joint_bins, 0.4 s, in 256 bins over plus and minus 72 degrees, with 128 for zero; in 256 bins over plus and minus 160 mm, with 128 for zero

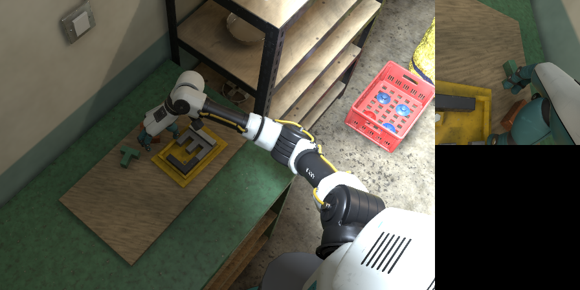R joints 20 47 82 69 -76 -40, 490 -465 74, -1 1 -100, 83 56 0, 71, tips 15 4 124, 24 90 125, 6 90 126, -10 40 66, -22 39 59. Torso joints 431. Base. Camera 228 160 1295, 7 -46 -88, -98 -18 2

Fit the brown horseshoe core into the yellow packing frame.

143 119 109 106 135 142 188 128 128 128 128 128 128 128 128 128 128 128 128 128 128 128 128 128 128 128
